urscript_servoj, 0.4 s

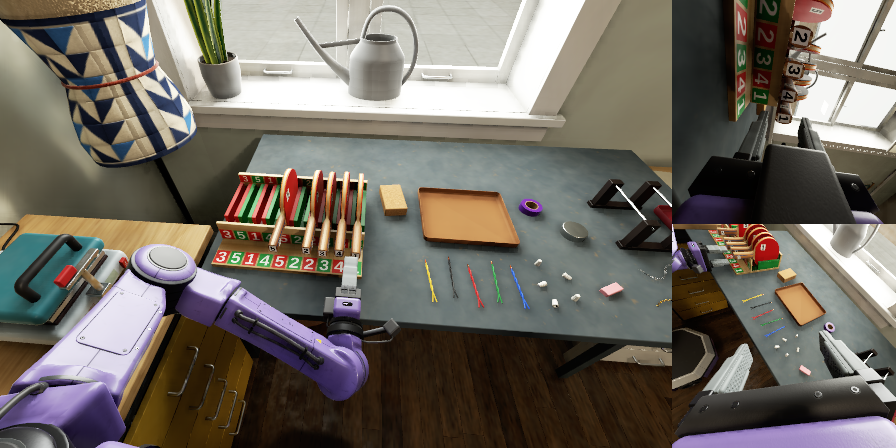R joints 143 105 66 94 89 104 -113, 446 -493 320, 53 60 -60, 85 -33 41, 94. L joints 70 24 62 113 -75 132 -24, 502 58 86, 100 10 0, 0 0 100, 44. Torso joints 783. Camera 128 14 638, 67 13 -73, 20 -98 0
servoj([2.4984, 1.8345, 1.1548, 1.6491, 1.5600, 1.8151, -1.9719]) # right
rq_move(0) # right
servoj([1.2296, 0.4117, 1.0869, 1.9646, -1.3119, 2.3122, -0.4271]) # left
rq_move(135) # left
set_torso([0.783])

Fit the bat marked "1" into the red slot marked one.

servoj([2.4985, 1.8347, 1.1548, 1.6484, 1.5608, 1.8155, -1.9729]) # right
servoj([1.2326, 0.3850, 1.1024, 1.9222, -1.2597, 2.2642, -0.3956]) # left
